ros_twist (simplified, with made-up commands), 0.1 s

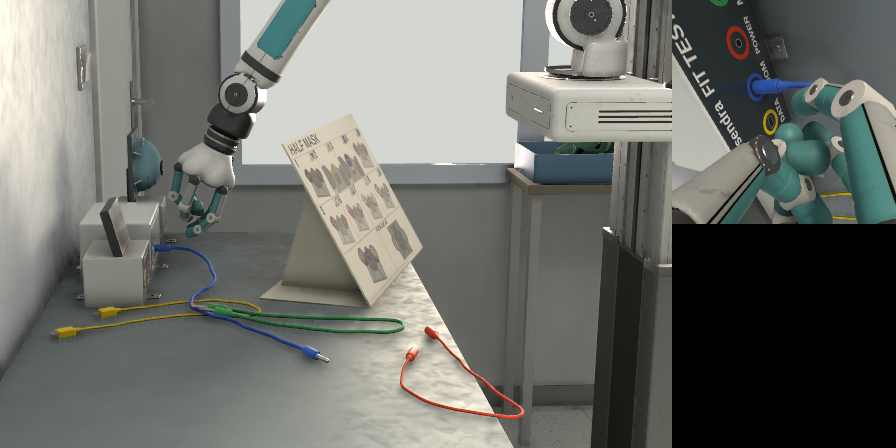R 739 -81 88, 43 -3 -90, -28 94 -17, 24, tips 0 31 92, 21 -7 147, 13 18 147, 6 -3 126, 18 3 107. Base. Camera 616 1827 515, -8 -97 -22, -100 8 1

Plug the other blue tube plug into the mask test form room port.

twist: {linear: {x: -0.015, y: 0.036, z: 0.005}, angular: {x: 0.04, y: 0.03, z: -0.41}}
gripper: {position: 0.027}
thumb: {thumb_x: 0.000, thumb_y: 0.000, thumb_z: 0.000}
index: {index_x: 0.000, index_y: 0.000, index_z: 0.000}
middle: {middle_x: 0.000, middle_y: 0.000, middle_z: 0.000}
ring: {ring_x: 0.000, ring_y: 0.000, ring_z: 0.000}
little: {little_x: 0.000, little_y: 0.000, little_z: 0.000}
cmd_vel: {linear: {x: 0.000, y: 0.000}, angular: {z: 0.00}}
